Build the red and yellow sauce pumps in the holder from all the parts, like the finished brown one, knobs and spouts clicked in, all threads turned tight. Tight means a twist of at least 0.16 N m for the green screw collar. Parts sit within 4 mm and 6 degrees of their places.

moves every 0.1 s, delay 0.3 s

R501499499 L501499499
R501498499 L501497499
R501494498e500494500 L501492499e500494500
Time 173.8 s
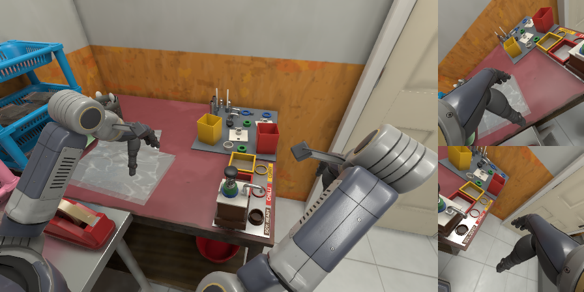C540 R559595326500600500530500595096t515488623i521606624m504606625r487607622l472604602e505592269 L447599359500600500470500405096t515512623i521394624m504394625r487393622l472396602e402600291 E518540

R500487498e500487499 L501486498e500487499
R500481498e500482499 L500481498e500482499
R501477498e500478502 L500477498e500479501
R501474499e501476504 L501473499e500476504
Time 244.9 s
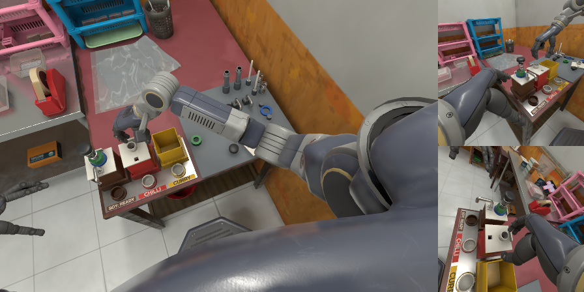C564 R439641326496600494401497515051t515513624i524580625m506580625r490541561l479539556e538615305 L384640273555579526508526404096t515512623i521394624m504394625r487393622l472396602e426622210 E478564

R548509509501517498500
R548510510501517498500
R548512510501517499500
R548513509500517498500
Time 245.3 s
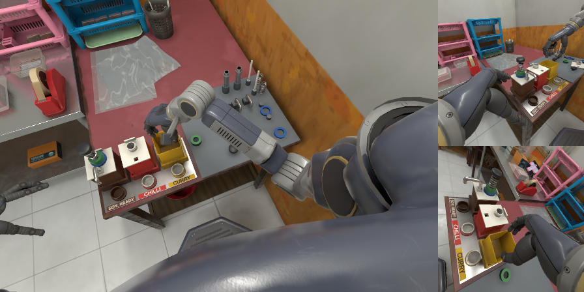C564 R459644331495600495409497540052t515513624i524580625m506580625r490540566l478539559e548623287 L384640273555579526508526404096t515512623i521394624m504394625r487393622l472396602e425622210 E478564

R548514509500517498500
R548516510501518498500
R548516510501518498500
R548515510500517498500
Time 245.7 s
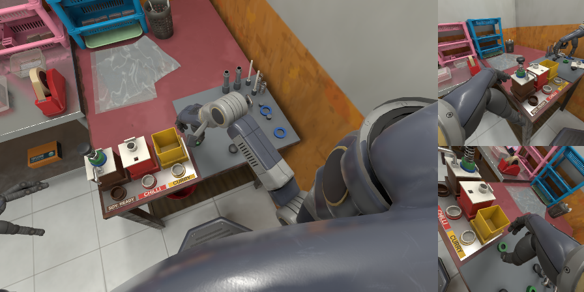C564 R480649335495600497423498563052t515513624i524580625m506580625r490540566l478539559e548627265 L384640273555579526508526404096t515512623i521394624m504394625r487393622l472396602e425622211 E478564

R548516510500517498500e484495480
R547516510500517499500
R547515509500517499500
R547515509500517498500
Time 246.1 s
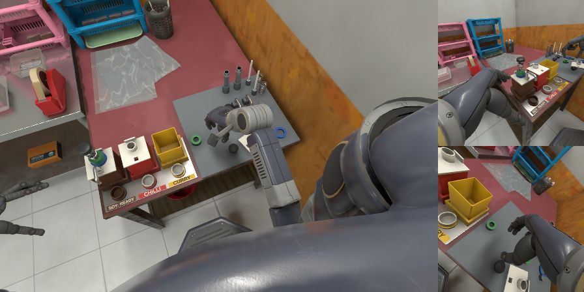C564 R501656340497600499442499582052t515513624i524580625m506580625r490540566l478539559e542625250 L384640274555579526508526404096t515512623i521394624m504394625r487393622l472396602e425622211 E478564

R545515509500517498500
R540514508500515499500
R529514506501511499500
R519513503501507499500
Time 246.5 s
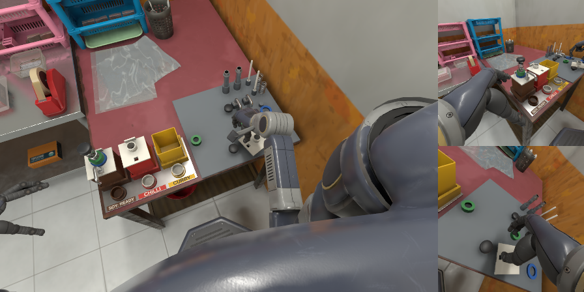C564 R522663345498600499466500594052t515513624i524580625m506580625r490540566l478539559e537624245 L384640274555579526508526404096t515512623i521394624m504394625r487393622l472396602e425622211 E478564

R510508501500503499500
hold
R501500500
R501500499
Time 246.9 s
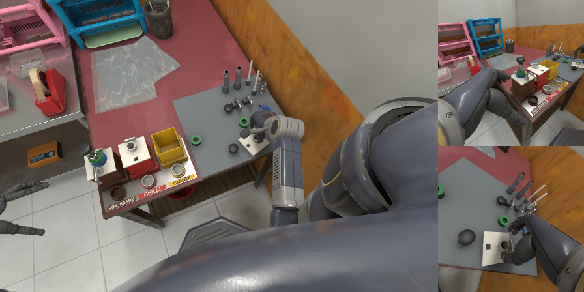C564 R535669348500600500483500599052t515513624i524580625m506580625r490540566l478539559e535624246 L384640273555579526508526404096t515512623i521394624m504394625r487393622l472396602e425622211 E478564

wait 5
R500500500
hold
hold
hold
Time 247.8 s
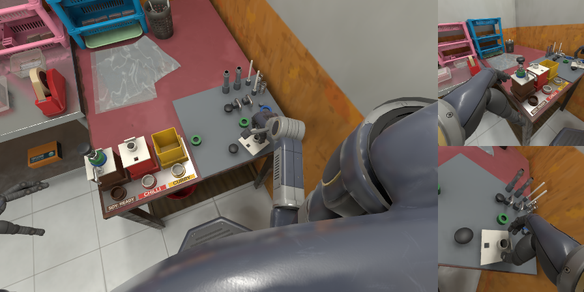C564 R536670348500600500484500599052t515513624i524580625m506580625r490540566l478539559e535624246 L384640274555579526508526404096t515512623i521394624m504394625r487393622l472396602e425622211 E478564

R501508499500501500500t500505500i500495500m500495500
R502516498
R502517499t500505500m500495500
R501514499t500504500i500496500m500495500
R500509500t500504500i500496500m500495500
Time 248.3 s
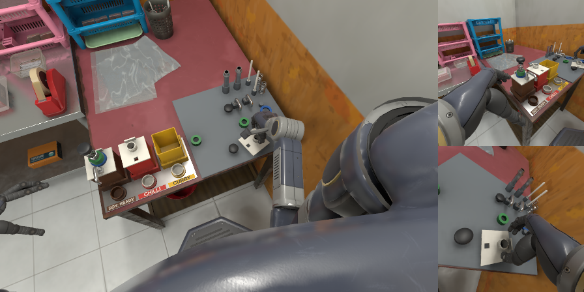C564 R536671348500600500484500599050t515514624i524579625m506579625r490540566l478539559e535624246 L384640274555579526508526404096t515512623i521394624m504394625r487393622l472396602e425622211 E478564

R500505500t500504500i500496500m500495500
Rt500504500i500496500m500495500
R501500499t500504500i500496500m500495500
Rt500504500i500496500m500495500
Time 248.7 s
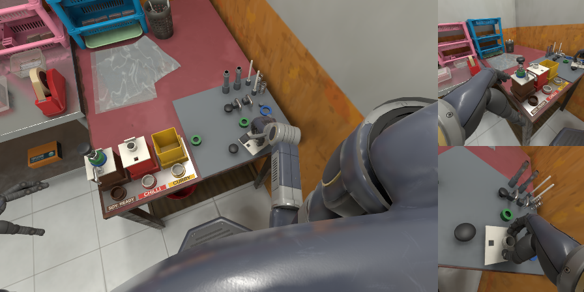C564 R536678348500600500484500599038t515519624i523573625m506572625r490540566l478539559e535623246 L384640274555579526508526404096t515512623i521394624m504394625r487393622l472396602e425622211 E478564

Rt500504500i500496500m500495500
Rt500504500i500496500m500495500
Rt500499500i500496500m500499500
Rt500499500i500496500
